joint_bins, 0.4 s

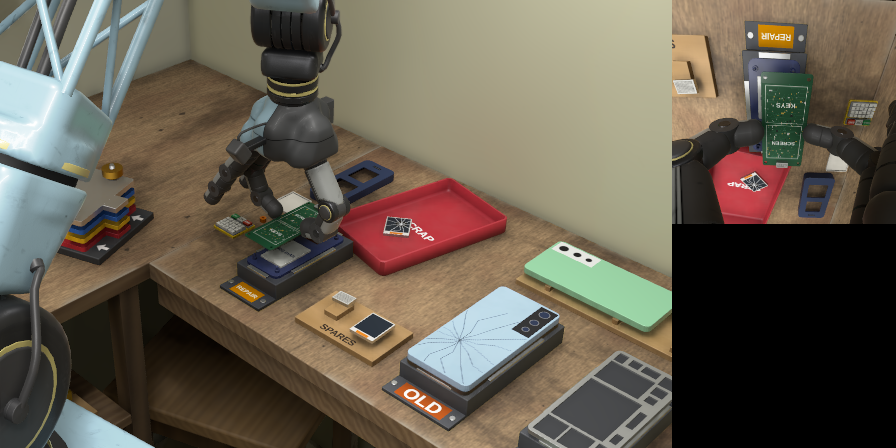R joints -5 38 12 107 -12 36 -56, 679 164 59, -1 1 -100, 15 99 1, 38, tips 0 -32 159, 30 114 166, 0 29 160, -30 113 166. Torso joints 476. Camera -268 -545 806, 70 47 -53, 57 -82 2

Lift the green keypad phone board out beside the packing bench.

106 143 129 94 128 147 146 39 128 128 128 128 128 127 128 129 128 128 129 128 128
